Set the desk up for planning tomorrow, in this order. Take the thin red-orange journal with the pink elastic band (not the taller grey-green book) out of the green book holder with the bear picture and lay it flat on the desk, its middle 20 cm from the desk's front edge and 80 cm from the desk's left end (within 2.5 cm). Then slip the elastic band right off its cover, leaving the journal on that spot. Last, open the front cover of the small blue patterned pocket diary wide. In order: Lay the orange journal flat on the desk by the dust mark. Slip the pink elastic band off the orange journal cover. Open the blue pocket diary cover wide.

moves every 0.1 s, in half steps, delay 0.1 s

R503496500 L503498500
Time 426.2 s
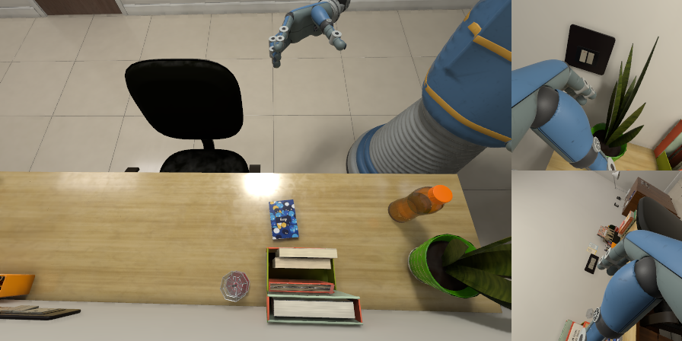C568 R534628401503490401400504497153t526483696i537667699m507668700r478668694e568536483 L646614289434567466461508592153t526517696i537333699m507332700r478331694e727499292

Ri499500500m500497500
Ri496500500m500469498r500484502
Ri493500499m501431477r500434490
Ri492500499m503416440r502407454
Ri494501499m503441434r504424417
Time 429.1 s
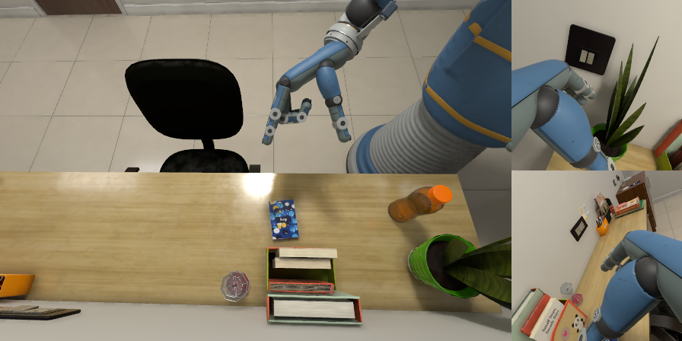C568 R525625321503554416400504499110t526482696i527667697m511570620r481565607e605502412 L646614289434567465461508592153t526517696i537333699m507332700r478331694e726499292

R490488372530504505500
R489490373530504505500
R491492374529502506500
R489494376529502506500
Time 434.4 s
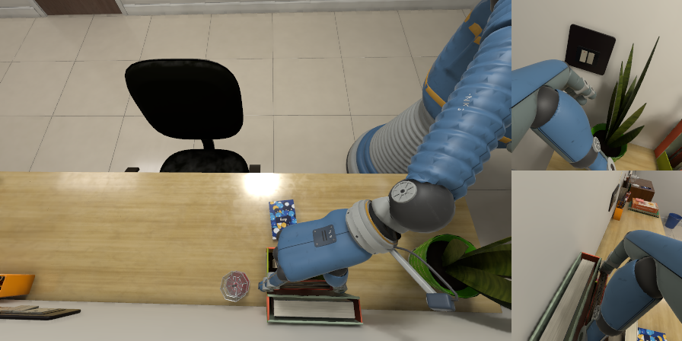C568 R520649240498593464400499502103t527485697i527658700m511572602r481568591e614563357 L646614289434567466461508592153t526517696i537333699m507332700r478331694e726498293

R508466506
R509434508
R511402509
R514378512
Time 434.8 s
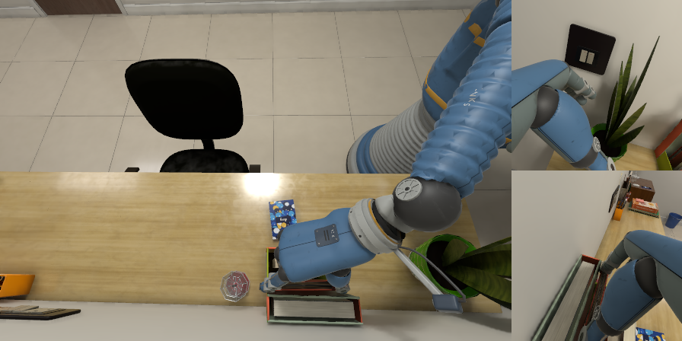C568 R521644240499593464400499502103t526485697i527657700m511572601r481569590e615561357 L646614289434567466461508592153t526517696i537333699m507332700r478331694e726498293

R520370514
R525368513
R529366512
R534364513
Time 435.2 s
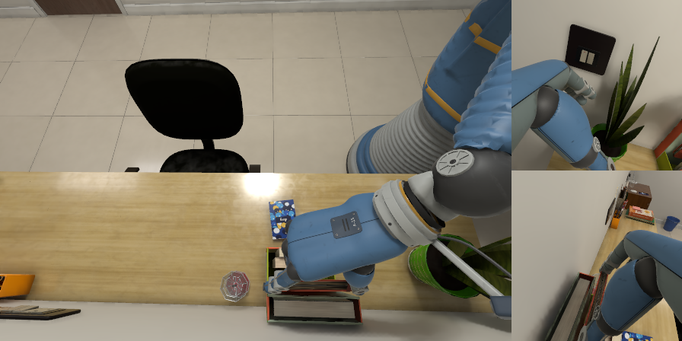C568 R524625241498593464400499502103t526485697i527657700m511572601r481569590e618549360 L646614289434567466461508592153t526517696i537333699m507332700r478331694e726498293

R537364512
R537364515 L502496504
R531366519
R504374535
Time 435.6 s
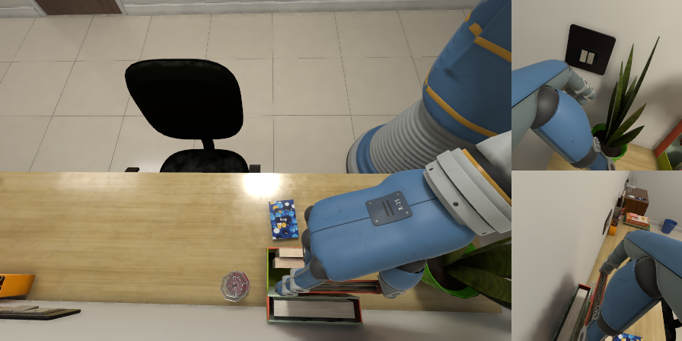C568 R529604242498593464400499502103t526485697i527657700m511572601r481569590e622538363 L646614289434567466461508592153t526517696i537333699m507332700r478331694e726498293

R469392552498500499500
R427426572496500499500
R396462583494500498500
R380488587494498498500
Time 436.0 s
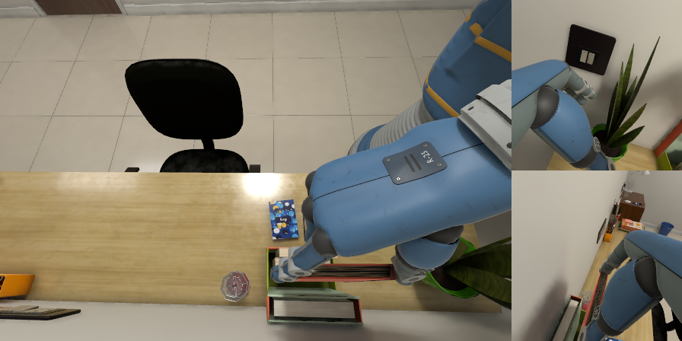C568 R522588251498593463400499502103t526485697i527657700m511572601r481569590e619529370 L646614289434567466461508592153t526517696i537333699m507332700r478331694e726498293

R375500586494500498500
R377504584493500499500
R378506583
R381520580492500501500
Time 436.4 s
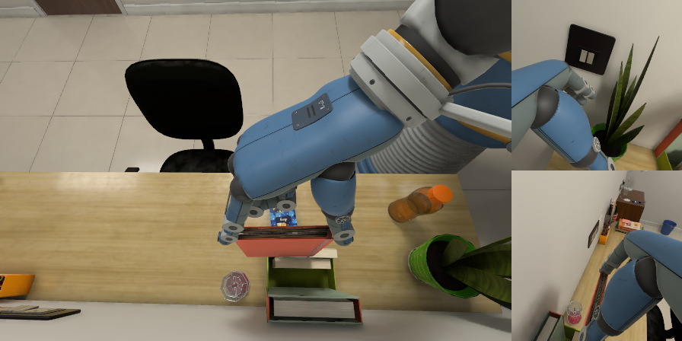C568 R501589264500592460400501501103t526485697i527657700m511572601r481569590e607529378 L646614289434567466461508592153t526517696i537333699m507332700r478331694e726498293

R385538571490502502500
R397568557487502502500t501521505i500487503
R412592539487502502500
R429608522486502501500
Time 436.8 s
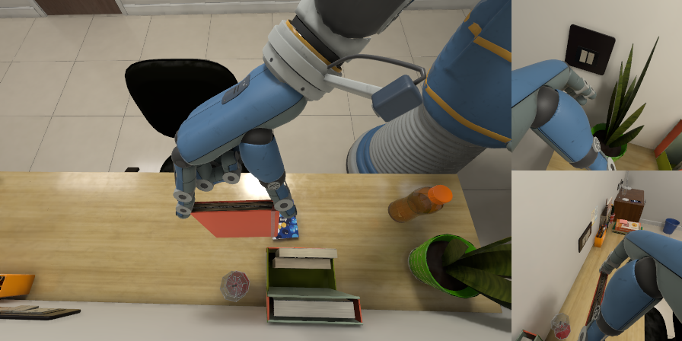C568 R484598273501590456400501501103t526485697i527657700m511572601r481569590e595534384 L646614289434567466461508592153t526517696i537333699m507332700r478331694e726498293

R445618509486502501500
R460618501486502501500
R470616495487502502500
R479610490490502502500
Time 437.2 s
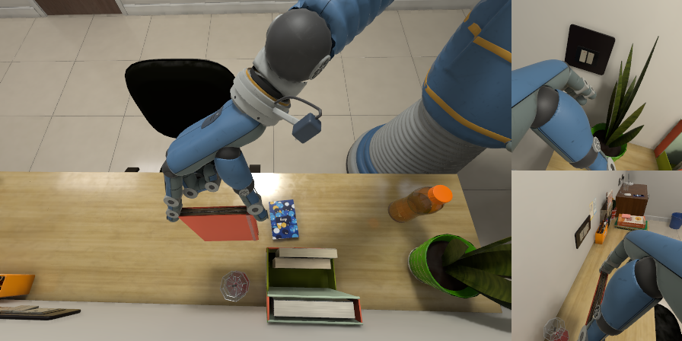C568 R475615274501587450400502501103t526486697i527658700m511572601r481569590e589541385 L646614289434567466461508592153t526517696i537333699m507332700r478331694e726498293

R486604488490502502500
R494596485
R501590483493502502500
R505584481494502500500
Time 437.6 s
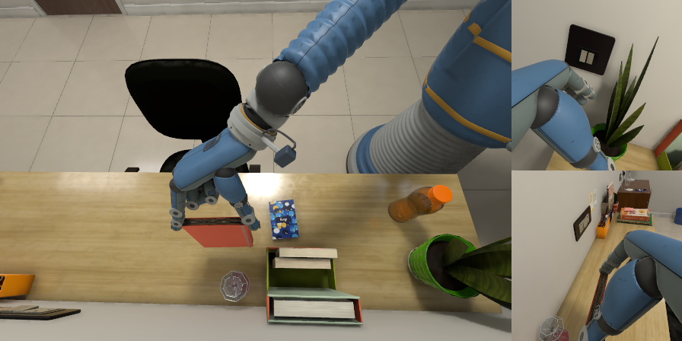C568 R472634271500584446400501501103t526486697i527658700m511572601r481569590e585554383 L646614289434567466461508592153t526517696i537333699m507332700r478331694e726498293

R508580481494502500500
R509566484
R506550490
R507526495
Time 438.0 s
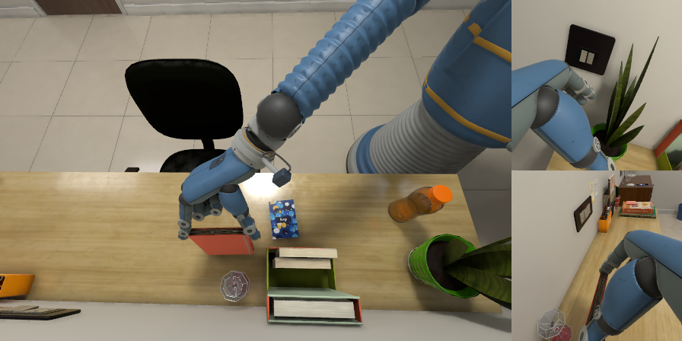C568 R472646268500583444400502502103t526486697i527658700m511572601r481569590e584563380 L646614289434567466461508592153t526517696i537333699m507332700r478331694e726498293

R507510501499500502500
hold
hold
hold
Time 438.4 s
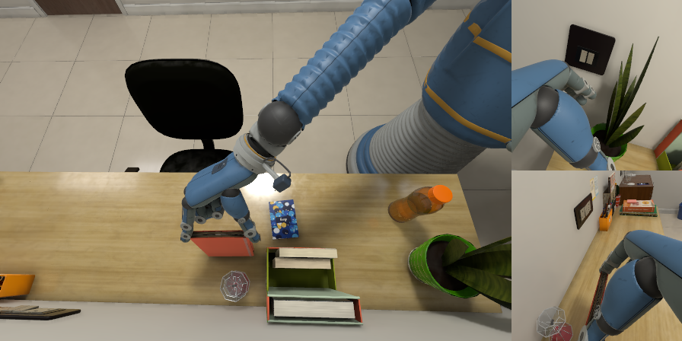C568 R472648268500583444400501502103t526486697i527658700m511572601r481569590e584564380 L646613289434567466461508592153t526517696i537333699m507332700r478331694e726498293

hold
R505498497499500502500t502519505i499490502
R505502494497502503500t502518505i499492502
R505510509t502516504i500493502
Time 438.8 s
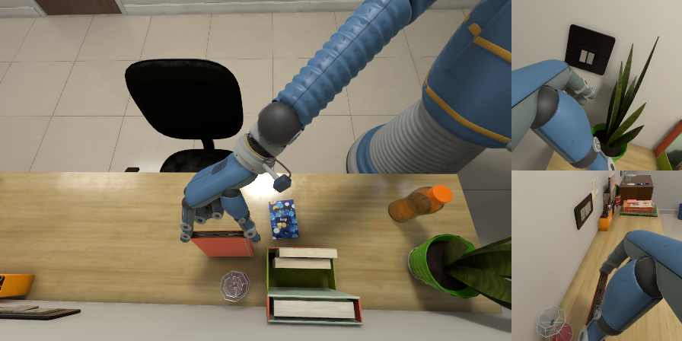C568 R472649267500583444400501502102t526487698i526658700m511572601r481569590e584565379 L646614289434567466461508592153t526517696i537333699m507332700r478331694e726498293

R506514536t501515504i500493502
R507520566497500500500t500512503
R506522586497500500500
R505532596496500499500
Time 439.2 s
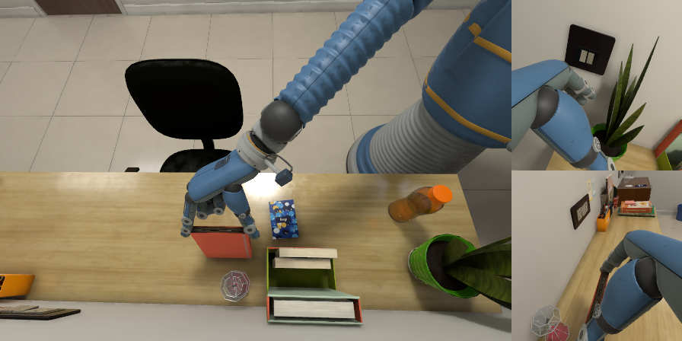C568 R472651272498582443400499502102t527488698i526661699m511572601r481569590e585561380 L646614289434567466461508592153t526517696i537333699m507332700r478331694e726498293

R507540595t499511503
R505548590497500497500
R506554586498500499500
R505562580498500499500i500492502
